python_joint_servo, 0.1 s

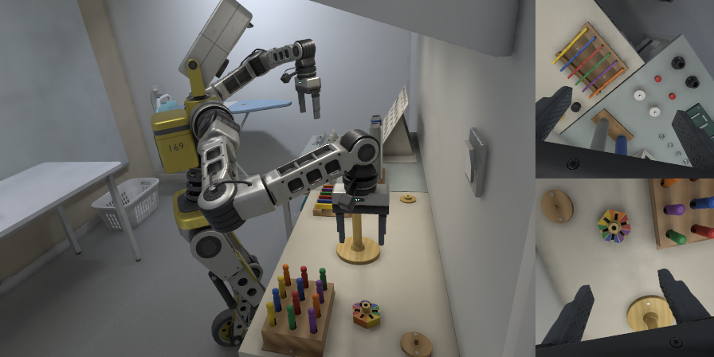R joints -43 69 59 101 -103 106 117, 268 -561 185, 0 1 -100, -82 57 1, 71. L joints 112 12 -88 88 111 -97 78, 403 -9 338, 0 0 -100, 0 100 0, 110. Torso joints 438. Base. Camera -61 -1116 628, 22 89 -40, 94 -30 -13
right.servo_j([-0.754, 1.204, 1.030, 1.761, -1.789, 1.855, 2.042])
right.gripper.move(0.071)
left.servo_j([1.955, 0.210, -1.534, 1.531, 1.944, -1.697, 1.353])
left.gripper.move(0.110)
torso.move(0.438)
base.move(0.000, 0.000, 0.000)

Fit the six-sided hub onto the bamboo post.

right.servo_j([-0.779, 1.141, 0.952, 1.673, -1.863, 1.719, 1.860])
right.gripper.move(0.076)
